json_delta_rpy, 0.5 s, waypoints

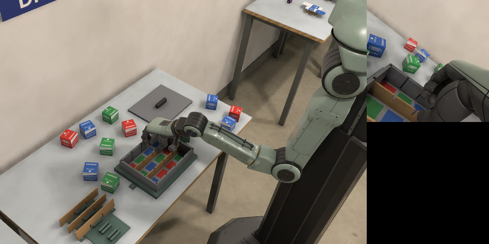R 365 -453 82, 4 -17 -99, 27 -95 17, 22, tips 19 35 149, 31 76 150, 8 77 150, -13 49 78. Base. Camera 987 362 1189, -50 -53 -69, -78 62 9

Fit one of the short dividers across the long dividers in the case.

{"arm": {"position": {"x": 176.2, "y": 48.4, "z": 22.2}, "rotation": {"roll": 2.6, "pitch": 0.6, "yaw": 0.3}, "thumb": {"thumb_x": 0.1, "thumb_y": -0.2, "thumb_z": -0.4}, "index": {"index_x": -0.1, "index_y": -0.1, "index_z": 0.3}, "middle": {"middle_x": 0.0, "middle_y": -0.2, "middle_z": 0.0}, "ring": {"ring_x": 0.0, "ring_y": -0.9, "ring_z": 1.5}}}
